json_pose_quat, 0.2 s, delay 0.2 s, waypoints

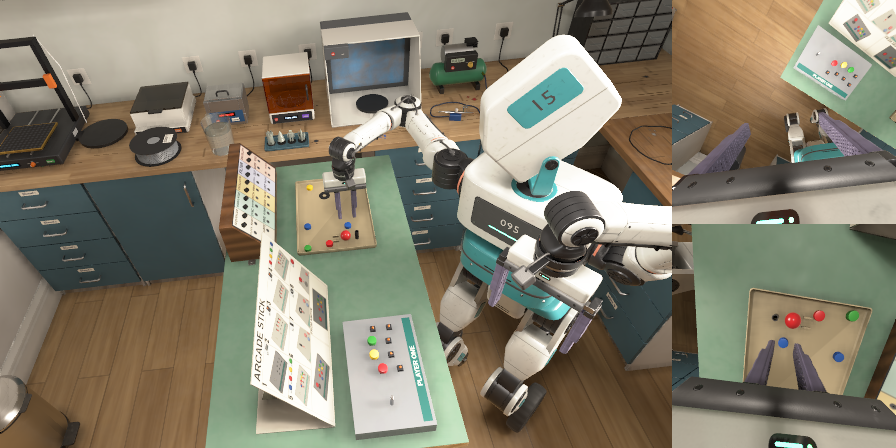R 204 -506 895, 0 1 -100, 78 -63 0, 35. L 404 176 1224, 0 0 -100, 0 -100 0, 128. Base. Camera 924 288 1951, -45 -53 -72, -71 70 -7
{"right": {"position": [0.204, -0.506, 0.895], "rotation": [0.003, -0.903, -0.430, -0.004], "gripper": 0.035}, "left": {"position": [0.404, 0.176, 1.224], "rotation": [0.001, 1.000, 0.001, 0.000], "gripper": 0.128}, "base": [0.000, 0.000, 0.000]}

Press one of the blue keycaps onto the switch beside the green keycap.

{"right": {"position": [0.199, -0.513, 0.877], "rotation": [0.002, -0.905, -0.426, -0.002]}, "base": [0.000, 0.000, 0.001]}
